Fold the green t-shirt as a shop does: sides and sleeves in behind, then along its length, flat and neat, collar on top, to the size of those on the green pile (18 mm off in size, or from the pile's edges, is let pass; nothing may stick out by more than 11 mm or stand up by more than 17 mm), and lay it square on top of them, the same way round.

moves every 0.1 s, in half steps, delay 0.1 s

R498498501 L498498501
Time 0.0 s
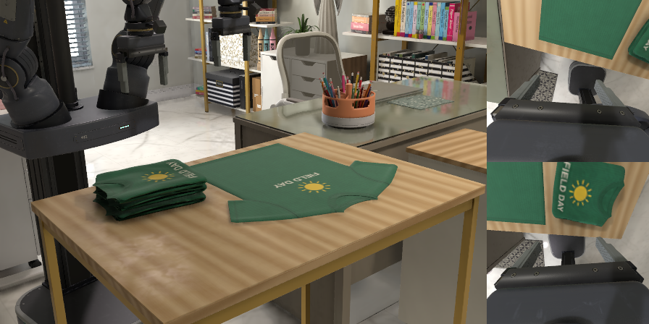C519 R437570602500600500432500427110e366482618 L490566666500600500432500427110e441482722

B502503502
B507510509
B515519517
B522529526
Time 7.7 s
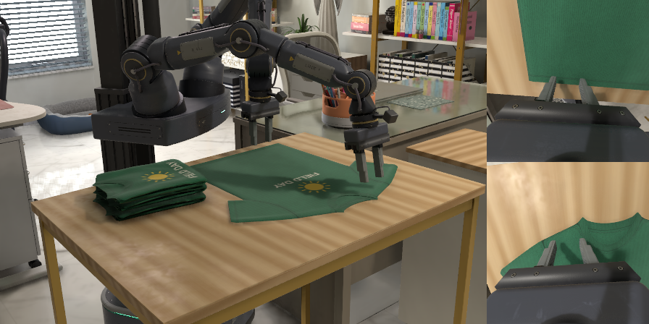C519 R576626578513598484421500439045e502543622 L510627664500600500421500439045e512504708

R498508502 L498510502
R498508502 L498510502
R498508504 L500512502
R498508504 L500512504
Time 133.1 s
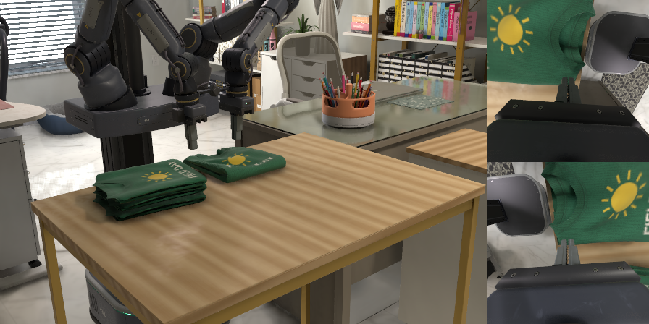C519 R461620636504600503561500421002e414497647 L491621660496600497439500579002e529524723

R536488455499500503518 L538488458501500497525e500526472
R546490444 L547490446
R548490441500500500507 L552490443502500499531
R547492442 L550492444
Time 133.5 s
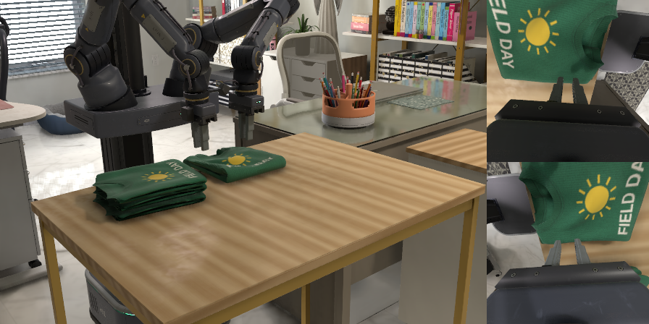C519 R470617624503600503561500421033e416502643 L501618648497600498439500579032e529528719

R541494445498500501500 L548496448
R538498454 L542500454499500498500
R531502463 L539502460
R527506467 L533506466499500498500
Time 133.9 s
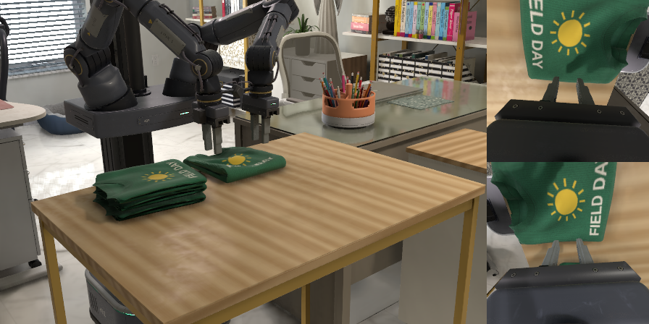C519 R477617614502600502561500421033e419507640 L509618639497600499439499579034e528531714

R525510468498500501500 L533510466e489542455
R522512470 L529512471501500497500e489542458
R520514474498500501500 L526514473
R515514482498500501500 L519514481
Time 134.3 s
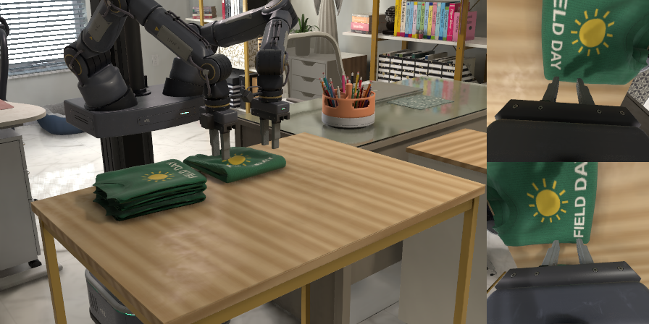C519 R482619607502600502561500421033e423513637 L516620631498600499439500579034e527536709

R512514488 L513514490
R508512493 L507514496
R504514495498500501500 L502512499499500498500
R502514496 L501512502
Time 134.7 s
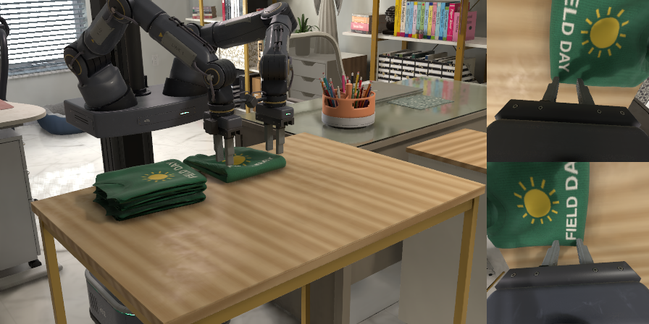C519 R485621604501600501561500421033e426518636 L518623628499600499439500579034e526539706

R502514499 L501514502502500499500
R502516499498500501500 L501514502
R502516499 L499514503
R503516501 L502514503499500498500
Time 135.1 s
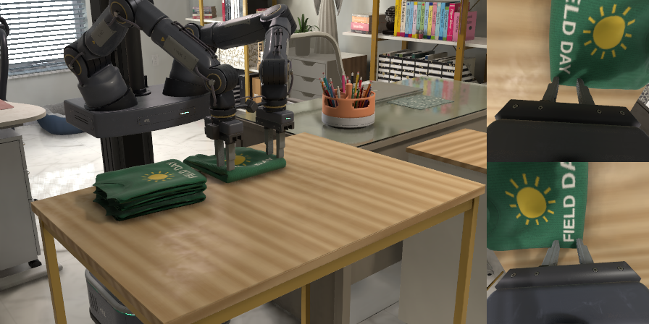C519 R485625603500600501561500421033e427520635 L518625628499600500439499579034e526541705

R501516502 L502516503
R501516502 L499514503
R501514502498500501500 L499512503
R499510503 L499508503
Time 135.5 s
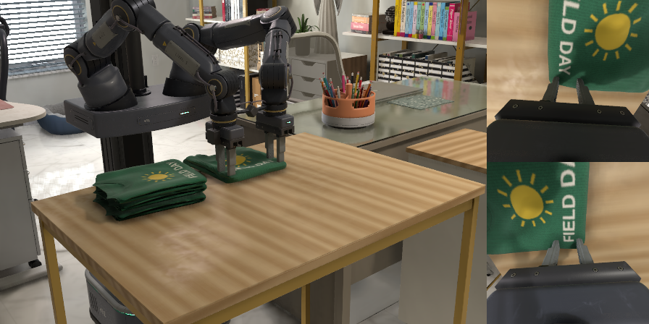C519 R485628602500600500561500421033e428523635 L519628628500600500439500579034e525542704

R500508504 L500506504
L500504504
hold
hold
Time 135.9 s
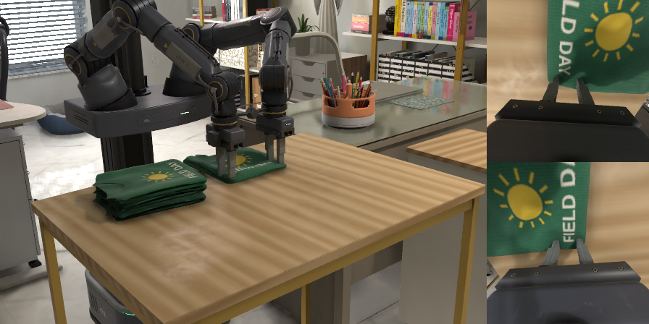C519 R486629603500600500561500421033e429523635 L519629628500600500439500579034e525543704

L499500503
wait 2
R499502503 L499502503
R499504503 L499504503
R499506503 L500508504
R499506503 L500508504
R499506503 L500508504
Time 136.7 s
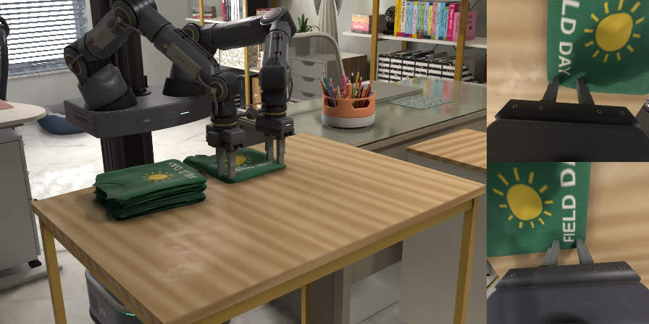C519 R486630602500600500561500421033e429524634 L519630628500600500439500579034e525543704

hold
R499506503 L500506504
L500508504
R499506505
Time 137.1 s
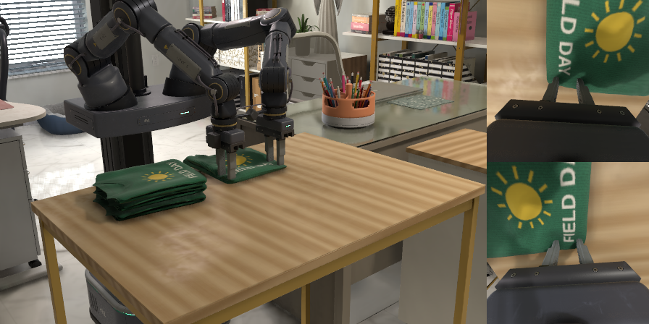C519 R486630602500600500561500421033e429524634 L519630628500600500439500579034e525543704

R499506505
R499506503
R499506503 L500508504
hold
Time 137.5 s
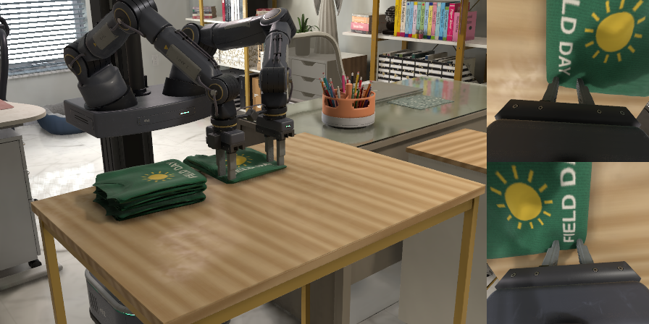C519 R486631602500600500561500421033e429524634 L519631628500600500439501579034e525544704

R498508504
hold
L500508504
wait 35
R498504504 L500504504
R498498504 L500500504
R499490505 L499492505
